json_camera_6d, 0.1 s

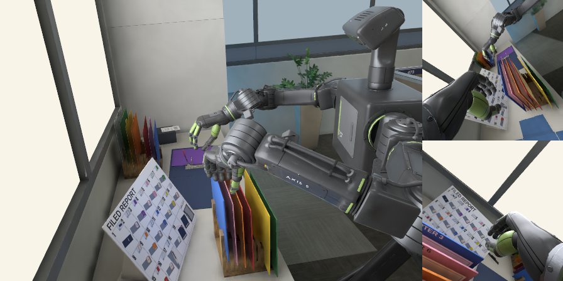R -36 20 1097, -34 89 29, -93 -26 -28, 12, tips 15 33 124, 21 60 125, 4 61 126, -12 61 121, -27 63 109. L 44 97 763, 0 81 59, 28 57 -77, 29, tips 15 -25 124, 21 -69 125, 4 -69 125, -12 -70 122, -27 -72 109. Base. Camera 775, -7 -92 -38
{"right": {"position": [-0.036, 0.020, 1.097], "rotation": [0.175, 0.366, -0.914, -0.925, -0.256, -0.280], "gripper": 0.012, "thumb": [0.015, 0.033, 0.124], "index": [0.021, 0.060, 0.125], "middle": [0.004, 0.061, 0.126], "ring": [-0.012, 0.061, 0.121], "little": [-0.027, 0.063, 0.109]}, "left": {"position": [0.044, 0.097, 0.763], "rotation": [0.961, -0.162, 0.224, 0.276, 0.570, -0.774], "gripper": 0.029, "thumb": [0.015, -0.025, 0.124], "index": [0.021, -0.069, 0.125], "middle": [0.004, -0.069, 0.125], "ring": [-0.012, -0.070, 0.122], "little": [-0.027, -0.072, 0.109]}, "base": [0.000, 0.000, 0.000]}

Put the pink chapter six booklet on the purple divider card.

{"right": {"position": [-0.037, 0.021, 1.097], "rotation": [0.175, 0.366, -0.914, -0.926, -0.255, -0.280], "gripper": 0.012, "thumb": [0.015, 0.032, 0.124], "index": [0.021, 0.060, 0.125], "middle": [0.004, 0.061, 0.126], "ring": [-0.012, 0.061, 0.122], "little": [-0.027, 0.063, 0.109]}, "left": {"position": [0.043, 0.098, 0.763], "rotation": [0.961, -0.162, 0.224, 0.277, 0.570, -0.774], "gripper": 0.029, "thumb": [0.015, -0.025, 0.124], "index": [0.021, -0.068, 0.126], "middle": [0.004, -0.069, 0.125], "ring": [-0.012, -0.070, 0.122], "little": [-0.027, -0.071, 0.109]}, "base": [-0.021, 0.044, -0.012]}
